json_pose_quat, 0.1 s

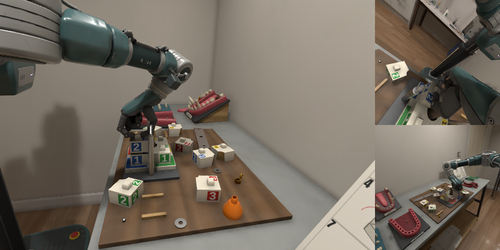R 429 -275 928, 0 0 -100, -99 15 0, 4, tips 18 33 106, 19 59 108, 7 45 63, -10 43 56, -22 42 51. Camera 378 -785 1151, 34 88 -34, 94 -35 5
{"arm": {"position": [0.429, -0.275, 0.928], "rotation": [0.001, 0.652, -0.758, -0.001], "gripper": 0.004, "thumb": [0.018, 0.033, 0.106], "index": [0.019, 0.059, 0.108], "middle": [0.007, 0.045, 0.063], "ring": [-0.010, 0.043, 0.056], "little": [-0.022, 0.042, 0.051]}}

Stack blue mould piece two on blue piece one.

{"arm": {"position": [0.428, -0.275, 0.922], "rotation": [0.000, 0.651, -0.759, -0.001], "gripper": 0.000, "thumb": [0.018, 0.038, 0.103], "index": [0.020, 0.050, 0.103], "little": [-0.021, 0.042, 0.051]}}
